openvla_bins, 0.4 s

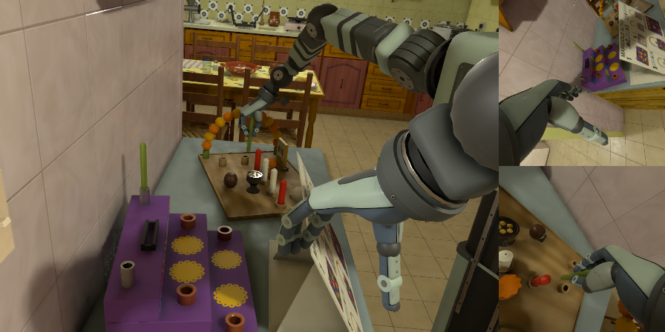R 5 -105 1381, 1 90 43, -99 5 -9, 6, tips 14 30 104, 18 48 105, 3 49 106, -11 44 103. L 83 91 387, -8 91 42, 65 36 -66, 81, tips 13 10 103, 18 -89 104, 3 -89 105, -11 -90 102. Base. Camera 614, 8 -91 -41

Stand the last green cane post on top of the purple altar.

112 136 52 129 119 121 0 127 129 128 128 128 128 128 128 128 128 128 128 128 128 128 128 128 128 255 128 128 128 128 128 128 128 128 128 128 128 128 128 128 128
